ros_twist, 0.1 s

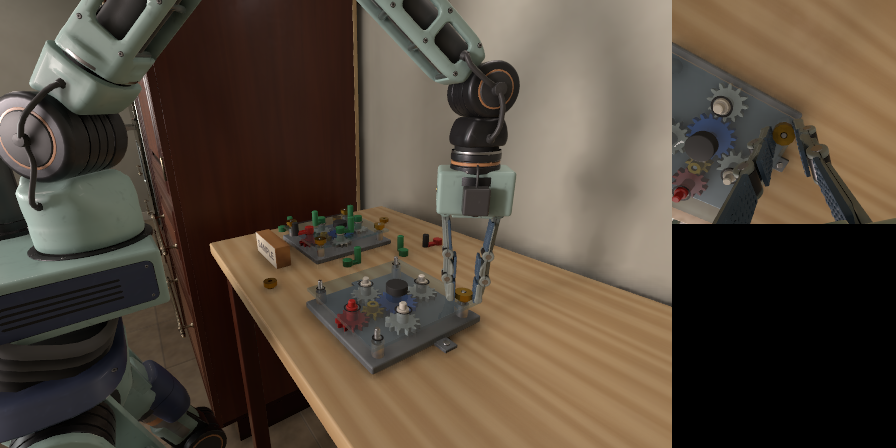R 480 -300 63, 0 0 -100, 65 -76 0, 25. Base. Camera 61 -583 332, 52 79 -32, 82 -56 -4

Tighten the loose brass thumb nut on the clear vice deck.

twist: {linear: {x: 0.000, y: 0.000, z: 0.000}, angular: {x: 0.00, y: 0.00, z: -2.19}}
gripper: {position: 0.016}
cmd_vel: {linear: {x: 0.000, y: 0.000}, angular: {z: 0.00}}
